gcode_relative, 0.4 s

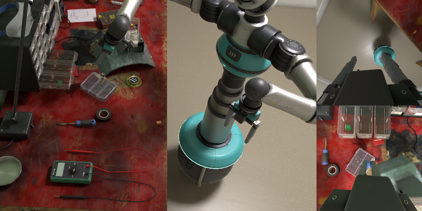R 427 -420 145, 28 -32 -91, -75 -66 0, 14. L 331 230 247, 0 0 -100, 0 -100 0, 80. Camera 1071 483 1274, -47 -39 -79, -72 69 8

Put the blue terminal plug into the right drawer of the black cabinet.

T1 G91 G1 X41.0 Y-86.1 Z6.6 A-0.1 B-0.2 C1.9 S0.2
